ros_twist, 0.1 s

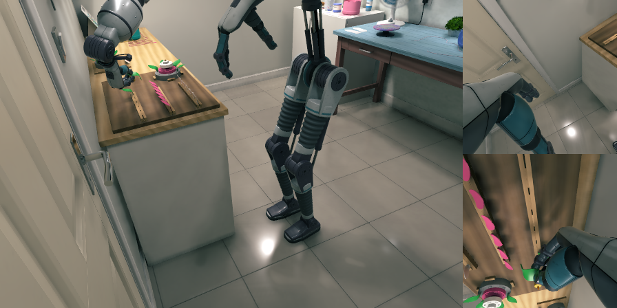R 672 -338 946, -55 -80 -24, 41 0 -91, 0, tips 21 49 153, 34 67 155, 9 68 154. L 418 350 1148, -30 0 -96, -96 0 30, 119, tips 22 14 152, 30 -130 154, 6 -130 154. Base. Camera 780 1089 1398, -30 -77 -56, -91 41 -7

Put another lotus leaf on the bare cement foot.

right_twist: {linear: {x: 0.000, y: 0.000, z: 0.000}, angular: {x: 0.00, y: 0.00, z: 0.00}}
right_gripper: {position: 0.000}
right_thumb: {thumb_x: 0.000, thumb_y: 0.000, thumb_z: 0.000}
right_index: {index_x: 0.000, index_y: 0.000, index_z: 0.000}
right_middle: {middle_x: 0.000, middle_y: 0.000, middle_z: 0.000}
left_twist: {linear: {x: 0.000, y: 0.000, z: 0.000}, angular: {x: 0.00, y: 0.00, z: 0.00}}
left_gripper: {position: 0.119}
left_thumb: {thumb_x: 0.000, thumb_y: 0.000, thumb_z: 0.000}
left_index: {index_x: 0.000, index_y: 0.000, index_z: 0.000}
left_middle: {middle_x: 0.000, middle_y: 0.000, middle_z: 0.000}
cmd_vel: {linear: {x: 0.000, y: 0.000}, angular: {z: 0.00}}
